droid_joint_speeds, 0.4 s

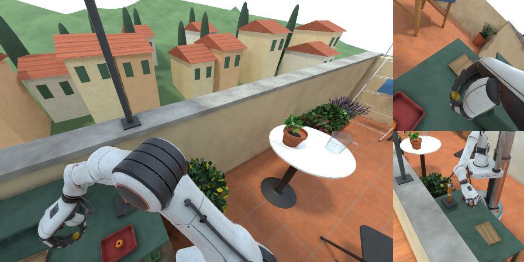R joints -54 33 94 34 54 -110, 317 578 873, 0 -1 -100, -47 88 -1, 19, tips 21 46 176, 34 87 178, 9 86 177, -14 60 79, -31 59 72. Torso joints 487. Base. Camera 25 142 1565, 77 -16 -62, -20 -98 0

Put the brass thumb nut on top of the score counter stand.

[0.17, -0.23, -0.21, -0.44, 0.64, -0.08, 0.97, 0.000, 0.000, 0.000, 0.000, 0.000, 0.000, 0.000, 0.000, 0.000, 0.000, 0.000, 0.000, 0.000, 0.000, 0.000, 0.000, 0.000, 0.000, 0.000]
